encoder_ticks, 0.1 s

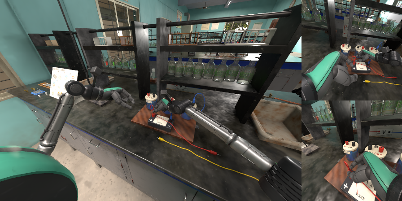R joints 71 0 -73 62 57 -35 62, 576 239 103, -12 70 -70, 97 22 5, 0, tips 16 37 124, 17 58 126, 7 45 63, -11 43 56, -22 41 51. L joints 4 42 31 128 73 -83 46, 431 297 222, 18 -69 -70, -97 -25 0, 16, tips 15 -25 124, 15 -69 126, 6 -44 74, -10 -40 66, -22 -39 60. Torso joints 290. Base. Head 25 28. Camera 117 38 487, 76 37 -53, 42 -91 -3
2856,2050,1218,2755,2698,1645,2753,0,16,37,124,17,58,126,7,45,63,-11,43,56,-22,41,51,2091,2523,2405,3506,2882,1106,2567,16,15,-25,124,15,-69,126,6,-44,74,-10,-40,66,-22,-39,60,290,0,0,2048,2332,2366

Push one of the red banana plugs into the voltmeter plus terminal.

2849,2045,1215,2739,2702,1653,2741,0,19,64,112,21,29,111,7,45,63,-11,43,56,-21,41,52,2093,2525,2403,3502,2882,1107,2566,16,16,-25,124,16,-68,126,6,-44,74,-10,-41,66,-22,-39,59,289,0,0,2048,2331,2366
